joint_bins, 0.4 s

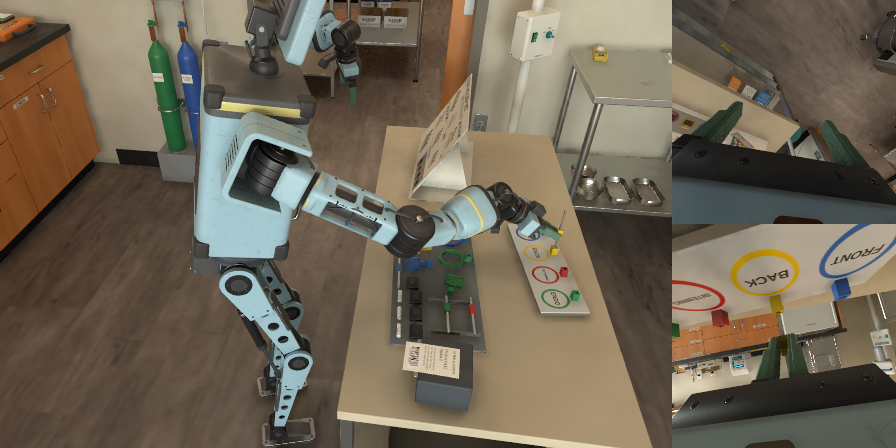R joints 74 24 -67 58 12 -49 65, 754 -273 84, 83 -19 -53, 23 97 0, 12. L joints 138 79 -113 130 91 -102 52, 336 401 245, 8 22 -97, -6 97 21, 110. Torso joints 498. Base. Camera -44 -1281 992, 16 78 -60, 98 -20 -1

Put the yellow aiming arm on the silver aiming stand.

123 124 128 118 121 136 132 0 128 128 128 128 128 128 128 255 128 128 128 128
